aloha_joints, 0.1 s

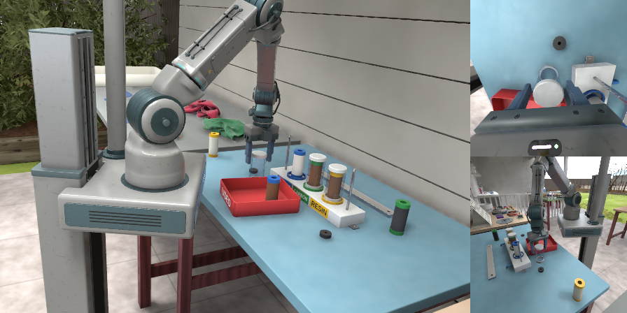R joints -31 41 29 111 -33 36 -36, 339 382 89, -1 -1 -100, 89 46 -1, 71. Torso joints 545. Base. Camera 240 -913 557, 1 94 -34, 100 1 7
[-0.547, 0.724, 0.501, 1.941, -0.569, 0.629, -0.635, 0.65, 0.545, 0.000, 0.000, 0.000]

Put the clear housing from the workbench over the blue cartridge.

[-0.548, 0.722, 0.500, 1.941, -0.566, 0.630, -0.630, 0.45, 0.545, 0.000, 0.000, 0.000]
